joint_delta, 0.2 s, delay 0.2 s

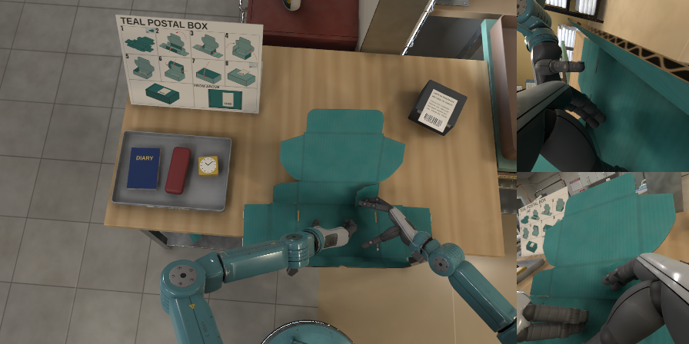R joints 32 36 -52 90 78 -19 33, 495 -54 47, -5 86 -50, 100 6 0, 96, tips 15 -12 123, 21 105 125, 4 106 125. L joints 65 33 -97 97 29 -26 -7, 493 31 16, 58 -3 -81, 0 100 -4, 65, tips 12 -7 124, 17 -86 125, 4 -88 125. Torso joints 363. Base. Camera 237 221 1249, 31 2 -95, 7 -100 0

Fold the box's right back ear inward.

R450569588481749442250500t500500500i500501500m500500500 L500494490488507498496501t503501500i504499501m500501500 B500500500
